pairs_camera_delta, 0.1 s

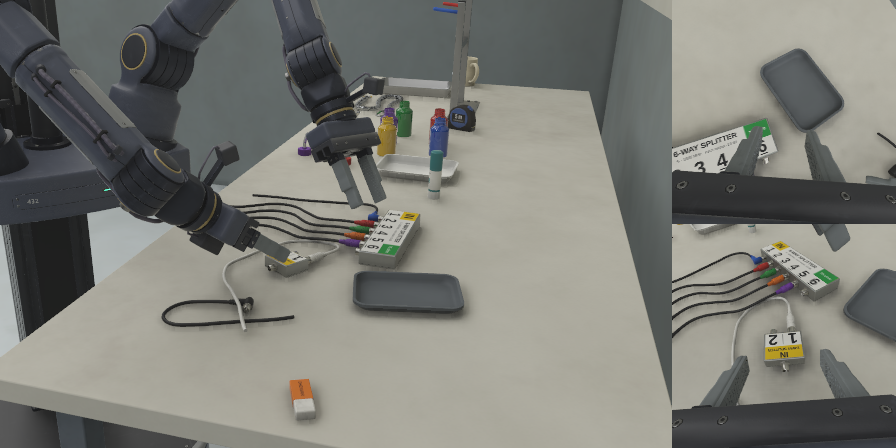R -109 30 1080, 58 38 72, 67 29 -69, 77. L 47 -42 1104, 36 93 -10, -66 18 -73, 46. Camera 483, 2 -93 -37

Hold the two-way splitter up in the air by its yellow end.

R: position x=+0 y=+0 z=+0 | L: position x=+0 y=-1 z=+0
